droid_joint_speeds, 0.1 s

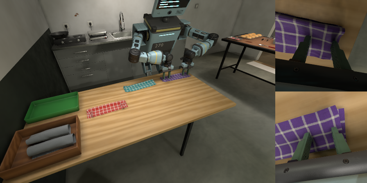R joints 98 34 -96 119 -113 84 92, 396 -110 19, 6 -1 -100, -8 -100 0, 43. L joints 106 30 -103 111 -100 77 -101, 407 101 20, -6 0 -100, 7 100 0, 43. Torso joints 425. Base. Camera 1360 -748 681, -76 26 -59, 35 94 -4

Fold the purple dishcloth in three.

[-0.02, -0.01, -0.01, -0.02, -0.03, -0.01, 0.00, 0.61, -0.03, 0.00, -0.02, 0.00, -0.04, -0.02, 0.01, 0.61, 0.000, 0.000, 0.000, 0.00]
